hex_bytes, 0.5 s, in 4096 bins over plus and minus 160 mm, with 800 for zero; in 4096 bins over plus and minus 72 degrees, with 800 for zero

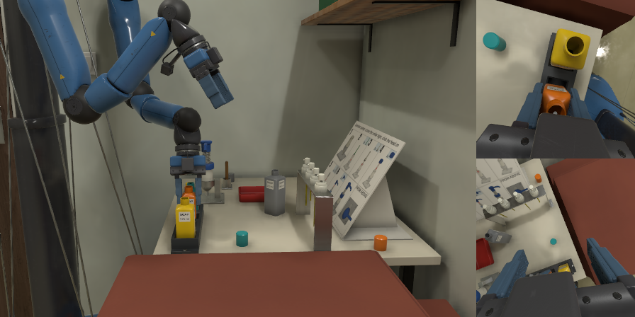R -37 86 1027, 49 87 -8, -16 0 -99, 94. L -135 367 1118, 3 94 -34, -100 0 -9, 40. Base. Camera 466, 0 22 98, 100 1 0

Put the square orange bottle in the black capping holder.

80080080080080080000082B82D8317ED80983A9F8800800800
